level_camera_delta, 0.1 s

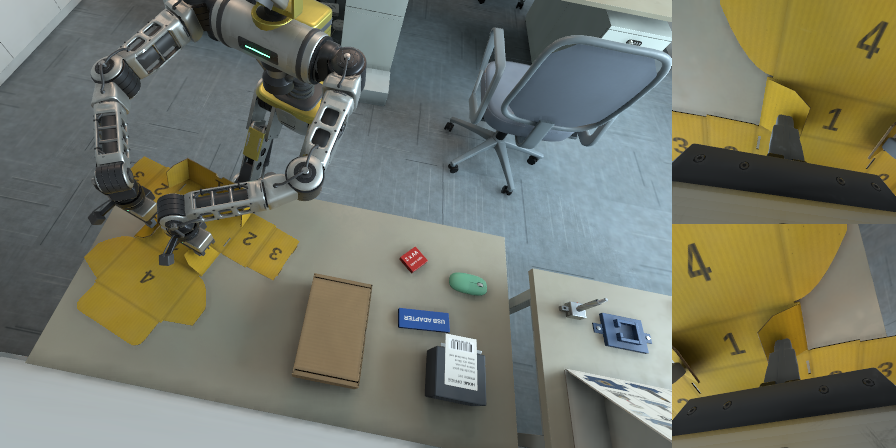R -429 874 448, -1 100 1, -88 -1 48, 0. L -286 874 370, 0 100 0, -88 0 48, 0. Base. Camera 916, 8 88 47, 100 -9 0

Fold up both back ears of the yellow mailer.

R508517496500500500501 L492518504500500500501 B500500500
